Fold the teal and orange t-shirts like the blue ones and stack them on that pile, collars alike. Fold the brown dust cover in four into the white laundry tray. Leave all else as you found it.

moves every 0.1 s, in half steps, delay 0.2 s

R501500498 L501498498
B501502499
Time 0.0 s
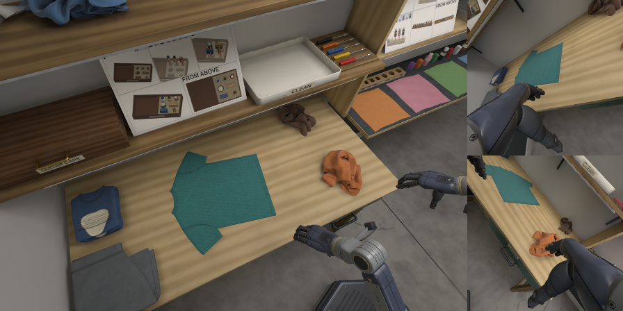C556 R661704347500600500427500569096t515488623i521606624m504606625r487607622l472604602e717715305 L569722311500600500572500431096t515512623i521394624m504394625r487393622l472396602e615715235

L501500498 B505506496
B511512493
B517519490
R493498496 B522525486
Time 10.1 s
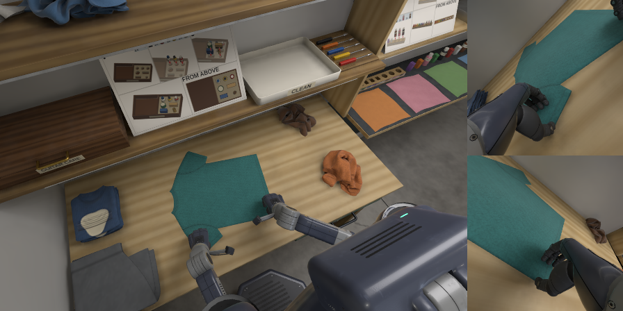C556 R534756353500600500476500597036t515521624i521572626m504572625r488573622l472575609e614714301 L469758319500600500523500403036t515479624i521428625m504428625r488427622l472425609e509714225

R501506498
R501504498
Lm500498500
hold
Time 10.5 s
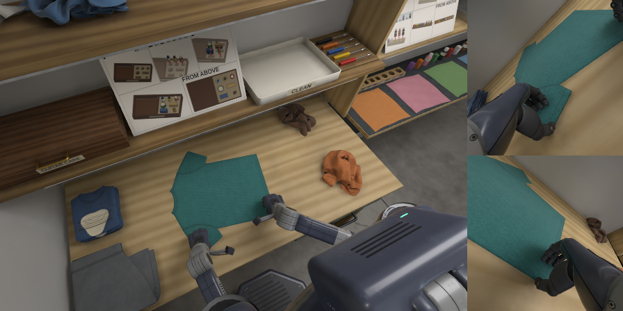C556 R534757353500600500477500597036t515521624i521572626m504572625r488573622l472575609e615714301 L469758319500600500523500403036t515479624i521428625m504428625r488427622l472425609e509714225

R500502500
hold
hold
R501502498 Lm501499500
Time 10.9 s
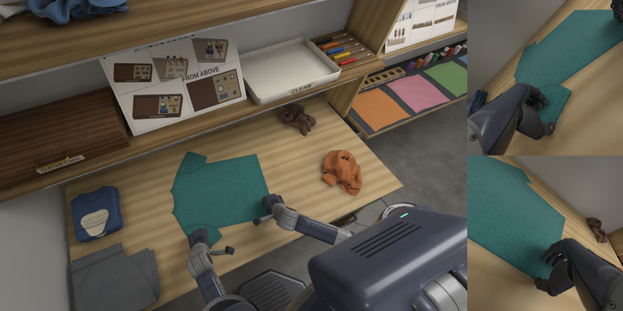C556 R534757353500600500476500597036t515521624i521572626m504572625r488573622l472575609e615714301 L469758319500600500523500403036t515478625i521428625m504427625r488427622l472425609e509714225

Lt502501499
hold
Li501500500
Rm500501500 Lm500500501
Rt500505500i500496500m500496500r500495500l500496500 L501506498t500495500i500503500m500501500r500505500l500506500
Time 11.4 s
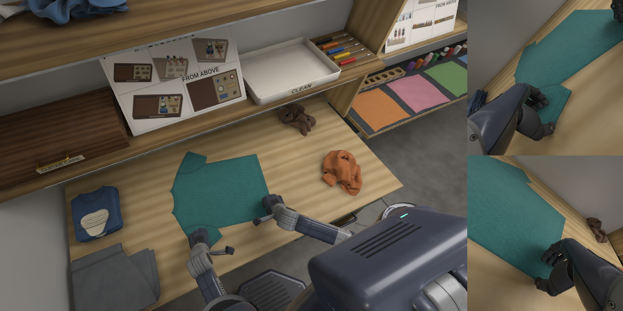C556 R534758353500600500476500597036t515521624i521572625m504572625r488573622l472575609e615714301 L469758319500600500523500403036t515479624i521428625m505427625r488427622l472425609e509714225

R499500502t500506500i500495500l500495500 L500506500t501483497i499509498m500504499
R498500504i500494500m500495500r500495500l500495500 L502506501t502470491i499516496m500508498r500505500
R498502504t500505500i500494500m500495500r500495500l500495500 L501506503t503467487i499519494m500510497r500504500l500503500
R498502504t500504500i500494500m500495500r500495500l500495500 L498504504i500515496m500509498r500505500l500504500
R499502502t500504500i500494500m500496500r500495500l500495500 L498502504t502485493i500513496m500507499r500505500l500505500
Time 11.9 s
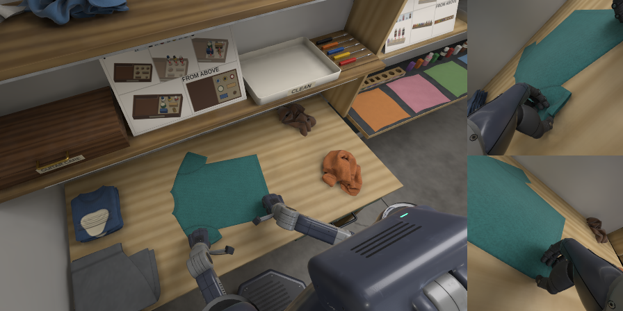C556 R534758354500600500477500597027t515526624i521568626m504568625r488568622l472570609e614714301 L469758319500600500523500403013t516463621i521436624m505432624r488432622l472430609e509714225

R499502502t500504500i500494500m500495500r500495500l500494500 L499504502t502485493i499514496m500505499r500504500l500505500
R500504504t500505500i500494500m500496500r500495500l500494500 L500506504t502483492i499515495m500505499r500504500l500504500
R500504504t500505500i500493500m500495501r500494500l501494500 L498506504t502482492i499516495m500506499r500504500l501504500
R498504504t500505499i500493499m500496500r500494500l501494500 L498506504t502482491i499517494
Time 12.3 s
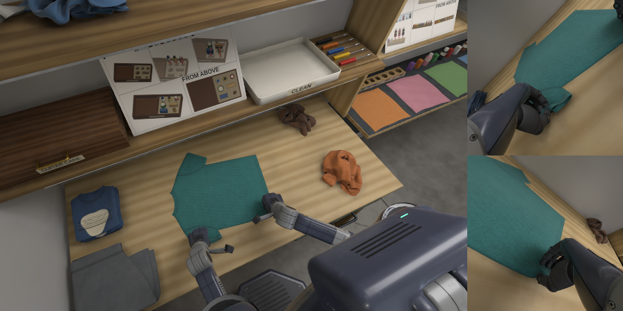C556 R534758355500600500477500597016t515531625i521561626m504562625r488562622l472564609e613715300 L468758320500600500523500403000t517454618i521440623m505440622r488438622l472436609e508714226

R498504504t500505500i500493499m500495500r500494500l500494500 L498508504t502481490i499518493m500506498r500503500l500503500
R500506504t500505500i500493499m500495500r500494500l500494500 L498508504t503480490i499519493m500506498r500503500l500503500
R500504504m500495500r500494500l500494500 L498508504i500519493m500506498
Rt500506500i500495499m500495500r500494500l500495500 Lt503479489m500506498r500502500
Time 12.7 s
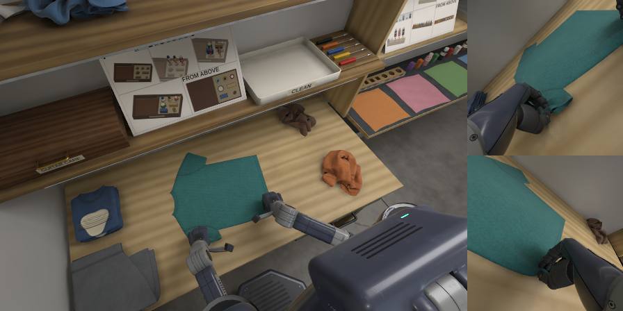C556 R533758356500600500476500597004t515536624i521553626m504556625r488554622l472556609e612715300 L468758321500600501523501403000t516454619i520440624m504442623r488442622l473440609e508714227

R499506502t500502499m500495500 L500506500t503478488i500520492m501507497r500502500l500502500
Rm500495500
Rt501519494i499491497m500496498 L503508499i498521492
Rt503533486i498484493m501494496 Lt502477488m500507498r500501500l500501500
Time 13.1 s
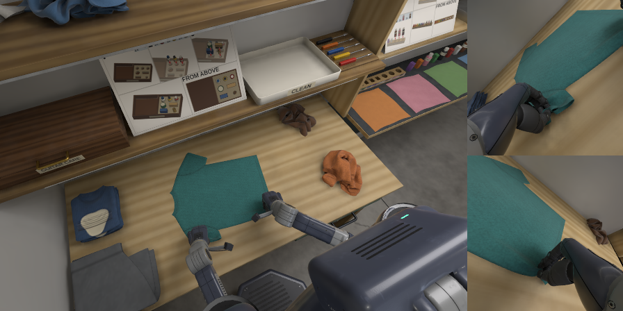C556 R533757357500600500476500597000t515536626i522551626m504551626r487547622l472549610e611715299 L468758322500600501523501403000t517454620i522440625m504444623r488445622l472443609e508715228

R503504499t505543478i497479489m501492494
Lt503476487i499522491m500507497r500501500l500501500
L499508497t503475487m500508497r500502500l500502500
hold
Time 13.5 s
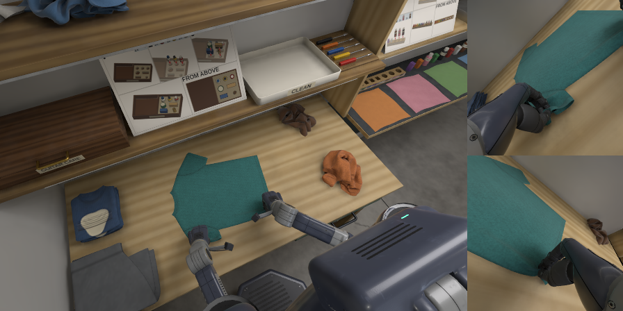C556 R533758357500600500476500597000t515538625i521550626m505549625r487547622l472549610e611715299 L468758322500600501523501403000t517454620i520441626m504444624r488446622l472444609e507715228

Li502523491
Li502524490m501508496r500501500
Lt505475486l500501500
Lt504474486
Lm501507497r500501500
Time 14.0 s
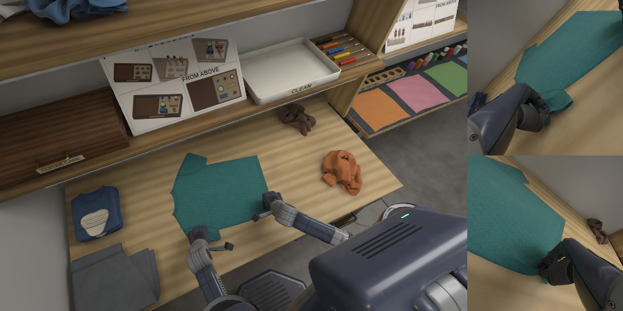C556 R533758357500600500476500597000t514541625i522551626m504551625r487547622l472549610e612715299 L468758322500600501523501403000t515454621i518440626m503445624r488448622l472446609e508715228

Lt501474485
Li496525490l500501500
hold
Lm500506497r500501500
Lt502473485i497525489m500506497
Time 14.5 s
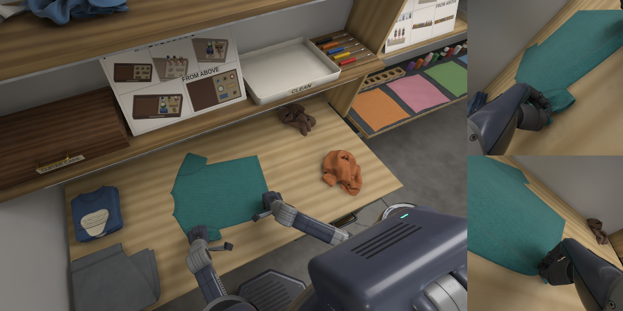C556 R533758357500600500476500597000t514541624i522550626m504551625r487547622l472549610e612715299 L468758322500600501523501403000t519454621i523440627m505448623r488449622l472448609e508715228

Ll501501500
Lt502472484
L501508498i497526489m501507497r500501500
R499500502 L500500500
R501496503 L499490502
R500492504 L497474507
R500488504500502500500 L496462514l500501500
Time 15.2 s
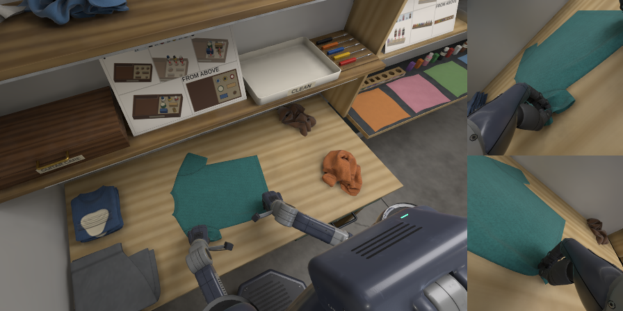C556 R533758357500600500476500597000t514541624i522550626m504551625r487547622l472549610e611715299 L468757322500600500523500403000t518454622i522441627m505449624r488451622l473449609e507715228

R498484504 L496456518499500502500
R499482506 L494456522497500501500
R498484510 L493458530
R497484512 L493462534
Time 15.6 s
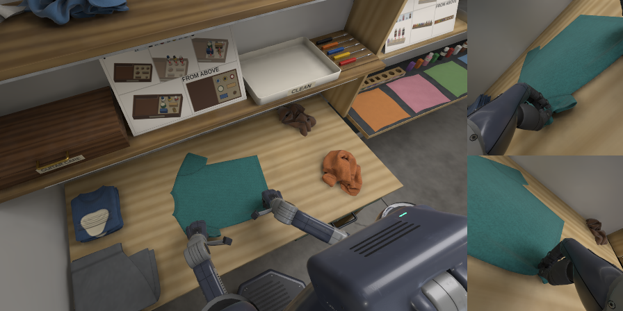C556 R533755358500600500477500597000t514542624i522550626m504551625r487546622l472549610e609716298 L467750325500600500523500403000t518454622i522441627m505449624r488451622l473450609e505716233

R497486512 L492466536
R499488511 L491470538
R499490513 L491474542
R498492514 L491478542
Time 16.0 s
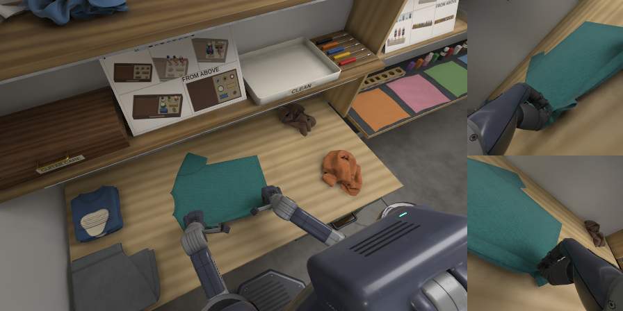C556 R532752361500600500477500597000t514542624i522550626m504551625r487546622l472549610e604717294 L465742333500600499523499403000t518454622i522441627m505449624r488451622l473450609e501718243

R499494513 L491482540
R498494510 L491488538
R498496510 L495492531
R499498506 L497494521
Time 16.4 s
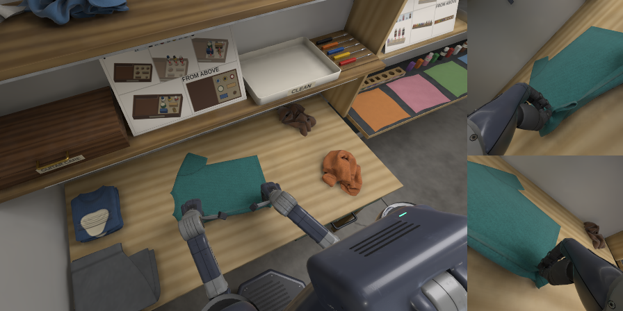C556 R532750364500600500477500597000t514542624i522550626m504551625r487546622l472549610e595718288 L463737342500600499523499403000t518454622i522441627m505449624r488451622l473450609e496718253

L498496508
hold
hold
hold
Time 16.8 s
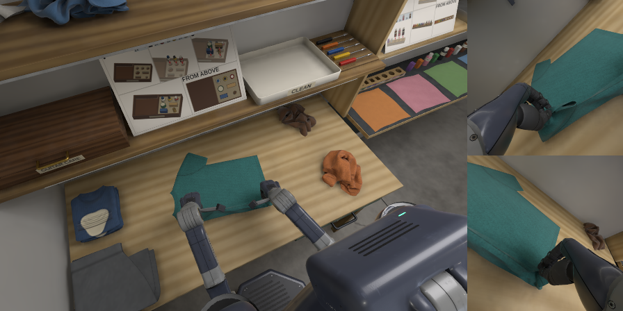C556 R531750366500600500477500597000t514542624i522550626m504551625r487546622l472549610e590718285 L461736347500600499523499403000t518454622i522441627m505449624r488451622l473450609e494717258

hold
L501500498
hold
L501500498
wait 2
R502500501 L499500506
R500498504 L497500516
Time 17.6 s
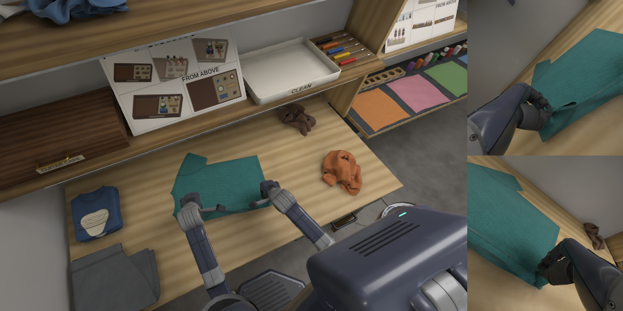C556 R531750366500600500477500597000t514542624i522550626m504551625r487546622l472549610e590718285 L461736347500600499523499403000t518454622i522441627m505449624r488451622l473450609e494717258

R498498508 L496500529502500501500
R499498513 L493502539
R498498514 L493506543503500499500
R498498514 L492508545
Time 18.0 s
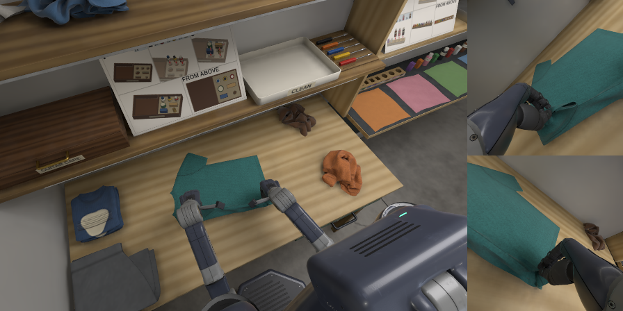C556 R531750367500600500477500597000t514542624i522550626m504551625r487546622l472549610e587717284 L461737351500600499523499403000t518454622i522441627m505449624r488451622l473450609e493717261

R498502514502498501500 L492514547
R498504514 L491518544
R498506514e464490492 L491524542
R499508513e460490491 L492528541
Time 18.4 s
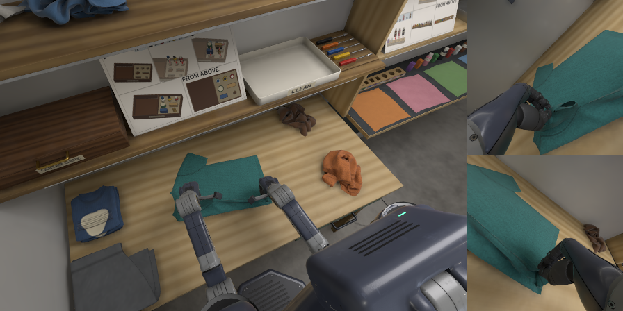C556 R530750371500600500477500597000t514542624i522550626m504551625r487546622l472549610e580716282 L458739361500600500523500403000t518454622i522441627m505449624r488451622l473450609e490715268

R498508510e467492496 L492532536
R498510510e472492498 L491534533
R500510509e476492500 L494534528
R501510507e478492499 L496532522
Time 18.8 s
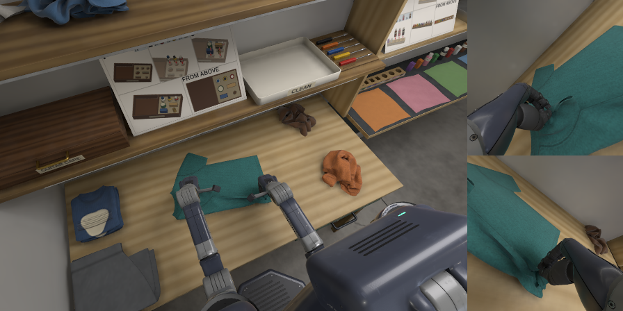C556 R529752373500600500476500597000t514542624i522550626m504551625r487546622l472549610e573714281 L456744369500600500523500403000t518454622i522441627m505449624r488451622l473450609e487712274

R500508504 L499524517
R501506503 L499518511
hold
L500500500
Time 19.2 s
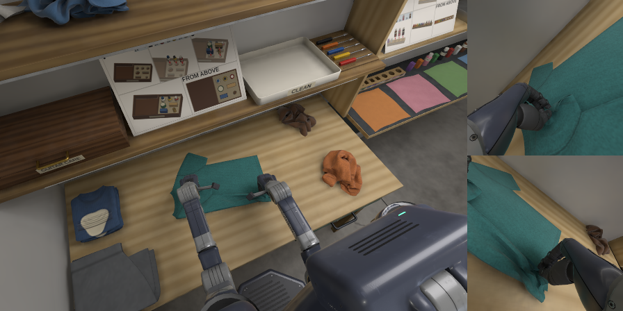C556 R529754376500600500476500597000t514542624i522550626m504551625r487546622l472549610e569713280 L455752376500600500523500403000t518454622i522441627m505449624r488451622l473450609e486710278

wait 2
R501500498
hold
R500500500
R500500504
R500500509
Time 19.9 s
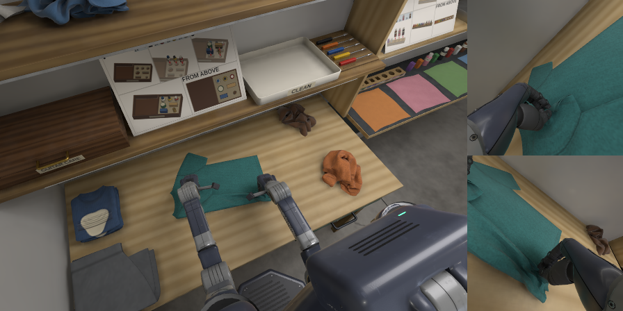C556 R529755376500600500476500597000t514542624i522550626m504551625r487546622l472549610e569713280 L455754377500600500523500403000t518454622i522441627m505449624r488451622l473450609e486710278

R499500511
R499500513e467488505
R500500515500502500500e461484504
R500500513e463484505
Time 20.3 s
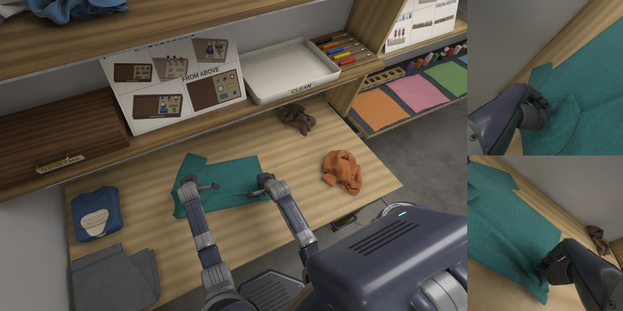C556 R528755378500600500476500597000t514542624i522550626m504551625r487546622l472549610e567712281 L455754377500600500523500403000t518454622i522441627m505449624r488451622l473450609e486710278

R500500509e463482503
R500500504e471484502
hold
hold
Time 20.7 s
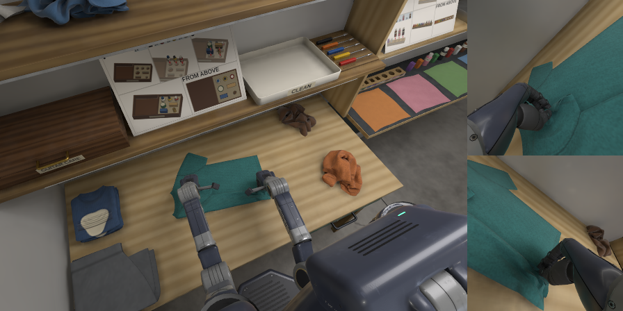C556 R528755381500600500477500597000t514542624i522550626m504551625r487546622l472549610e558709282 L455754377500600500523500403000t518454622i522441627m505449624r488451622l473450609e486710278

hold
R501498503t505532483i497481491m500493496r500503500l500502500e470482499 L501500503t501476486i498523490m500504497r500498500l499498500
Rt503513493i499499498m500504499r499510501l499509501e447466495 L500502504t499494496i498509495m499494500r499489501l497489501
Rt501489499i499515500m500515500r499520500l499521501 L498502508t497516502i502493498m499487501r500484501l498480501
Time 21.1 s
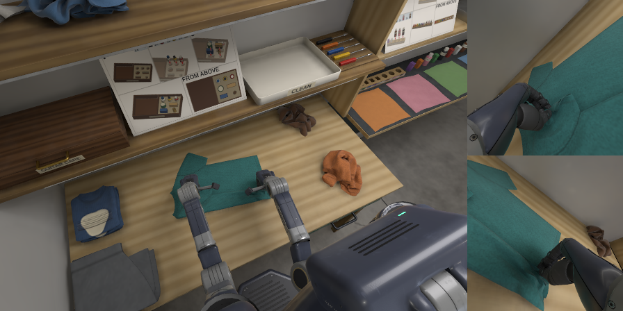C556 R528755381500600500477500597000t514542624i522550626m504551625r487546622l472549610e557708282 L455754377500600500523500403000t518454622i522441627m505449624r488451622l473450609e486710278

Rt501480501i500520500m500519501r499523501l500522500 L499500511t497525503i503489499m500482502r500483500l500482500
R503500499t501476501i499520499m500516500r501515499l501512499 Lt496527503i503486500m500484502
Rt500486501i500510500m500509501r501507499l502507499 L502498501t499514501i501492500r500491499l502493499
Rt500496500m500503500r501502499l501503499 Lt500504500m500497500
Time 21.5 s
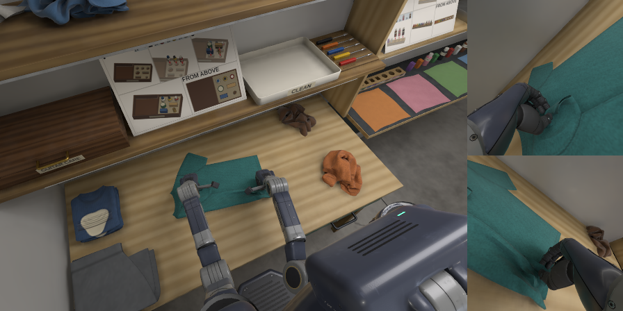C556 R528755382500600500477500597006t515539623i521559625m504561625r487561622l471564611e551704281 L454755378500600500523500403007t517461622i520438625m504439624r487438623l470435611e485709280

Ri500499500 Lt500499500
hold
hold
R502490496 L501484503
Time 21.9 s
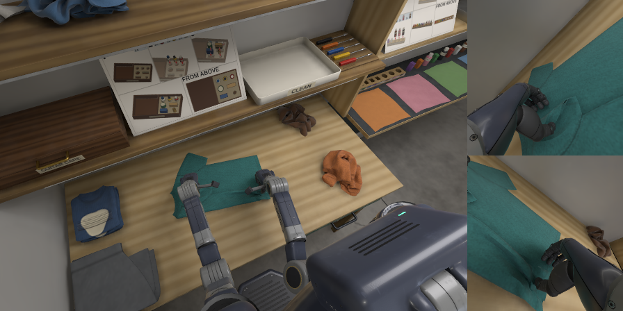C556 R528755382500600500477500597037t515521624i521573625m504573625r488572622l473574609e551704281 L454755379500600500523500403037t515479624i521427625m504428625r487427622l472425609e485709280

R503478495 L498470508
R503466493500498500500 L497462516
R505458494 L498466523
R506452492 L501478536
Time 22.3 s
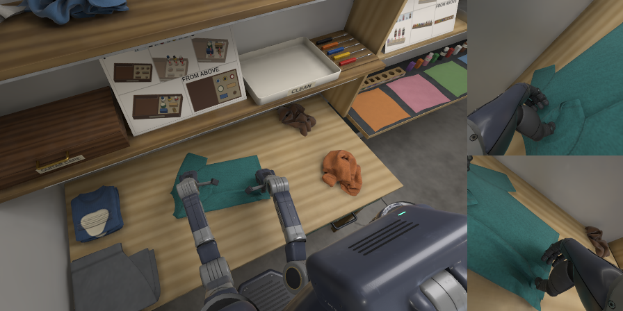C556 R528752381500600500477500597037t515521624i521572625m504573625r488573622l472575609e550703280 L454751380500600500523500403036t515479624i521427625m504428625r487427622l472425609e485708282

R508450488 L503492546
R507452485 L506498553
R507456485 L510498555
R508466488 L509498546
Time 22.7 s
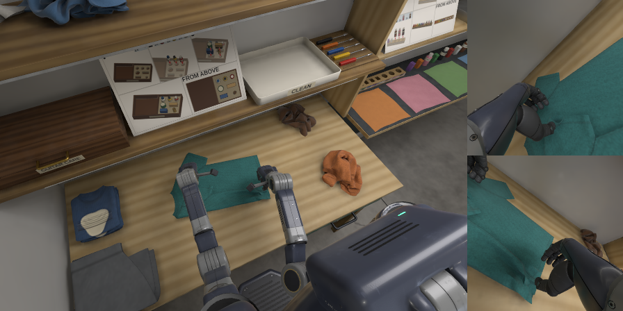C556 R529743380500600500477500597037t515521624i521572625m504573625r488573622l472575609e548702279 L453747388500600500523500403036t515479624i521427625m504428625r487427622l472425609e483704289

R506476492 L508498535
R503486495 L505498518
hold
hold
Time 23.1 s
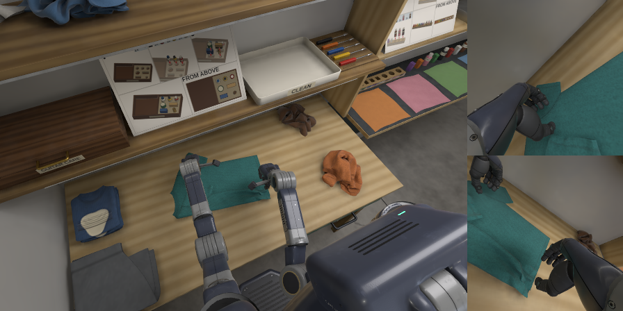C556 R530736378500600500476500597037t515521624i521572625m504573625r488573622l472575609e547700277 L455747398500600500523500403036t515479624i521427625m504428625r487427622l472425609e481696298

hold
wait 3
R503500499
hold
hold
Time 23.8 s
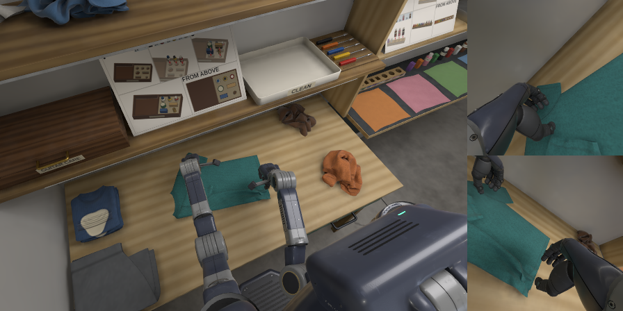C556 R530735377500600500476500597037t515521624i521572625m504573625r488573622l472575609e547700277 L455747399500600500523500403036t515479624i521427625m504428625r487427622l472425609e481695298

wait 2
R502502496
R502508492502498496500
R501514487503496495500
R502520486503496493500
R504524482506494492500e534520485
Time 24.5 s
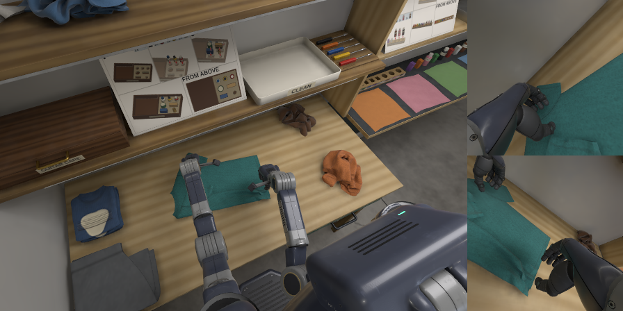C556 R530737377502600501475500597037t515521624i521572625m504573625r488573622l472575609e548701277 L455747399500600500523500403036t515479624i521427625m504428625r487427622l472425609e481695298

R507528481507492490500e545526483
R508528482510492487500e551526484
R509528486513490486500e557526487
R507526490517488488500e565528493
